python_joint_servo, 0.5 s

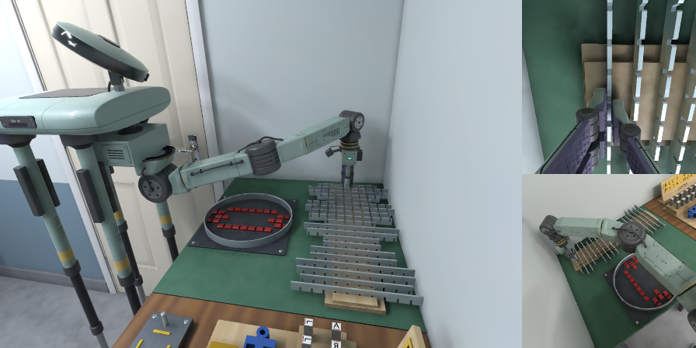R joints -1 104 -94 48 -77 96 -132, 833 293 921, 0 0 -100, 3 -100 0, 4. Torso joints 618. Base. Camera 801 -771 1444, -26 87 -41, 97 25 -7
arm.servo_j([-0.021, 1.811, -1.637, 0.840, -1.345, 1.680, -2.305])
arm.gripper.move(0.004)
torso.move(0.618)
base.move(0.000, 0.000, 0.000)

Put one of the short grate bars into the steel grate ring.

arm.servo_j([0.008, 1.862, -1.612, 0.870, -1.316, 1.726, -2.226])
arm.gripper.move(0.000)
